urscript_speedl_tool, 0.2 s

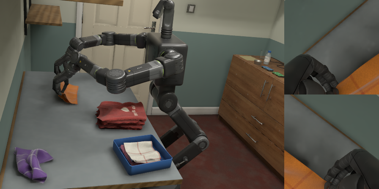R -413 712 1770, 11 99 -3, -96 10 -28, 0, tips 17 44 122, 22 57 126, 4 54 124, -12 50 121, -27 52 109. L -360 715 1550, 8 99 7, 98 -10 18, 0, tips 16 -43 122, 21 -57 125, 4 -57 125, -13 -52 122, -28 -55 109. Base. Camera 784, 5 40 92, 99 -13 0

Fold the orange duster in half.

speedl(in_tool([-0.006, 0.066, 0.050, 0.16, 0.00, 0.01]), a=5) # right
rq_move(255) # right
set_thumb([0.000, 0.000, 0.000]) # right
set_index([0.000, 0.000, 0.000]) # right
set_middle([0.000, 0.000, 0.000]) # right
set_ring([0.000, 0.000, 0.000]) # right
set_little([0.000, 0.000, 0.000]) # right
speedl(in_tool([-0.007, -0.066, 0.048, -0.16, 0.00, 0.03]), a=5) # left
rq_move(255) # left
set_thumb([0.000, 0.000, 0.000]) # left
set_index([0.000, 0.000, 0.000]) # left
set_middle([0.000, 0.000, 0.000]) # left
set_ring([0.000, 0.000, 0.000]) # left
set_little([0.000, 0.000, 0.000]) # left
set_base([0.000, 0.000, 0.00])
